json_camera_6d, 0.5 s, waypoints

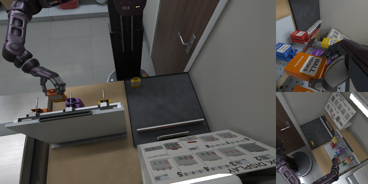R -349 2 656, 11 95 28, 98 -14 11, 48, tips 13 10 105, 17 70 105, 3 71 105, -11 64 102, -23 66 92. Base. Camera 1768, 4 -46 -89
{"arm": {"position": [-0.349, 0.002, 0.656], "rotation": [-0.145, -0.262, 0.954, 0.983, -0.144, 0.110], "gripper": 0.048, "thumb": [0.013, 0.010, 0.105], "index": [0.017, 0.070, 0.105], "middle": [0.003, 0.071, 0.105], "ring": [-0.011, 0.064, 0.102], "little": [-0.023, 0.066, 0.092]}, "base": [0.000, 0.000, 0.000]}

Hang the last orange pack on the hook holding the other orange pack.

{"arm": {"position": [-0.391, 0.015, 0.637], "rotation": [-0.144, -0.264, 0.954, 0.985, -0.135, 0.111], "gripper": 0.033, "thumb": [0.014, 0.031, 0.102], "index": [0.017, 0.057, 0.104], "middle": [0.004, 0.062, 0.104], "ring": [-0.011, 0.064, 0.102], "little": [-0.023, 0.066, 0.092]}, "base": [0.000, 0.000, 0.000]}
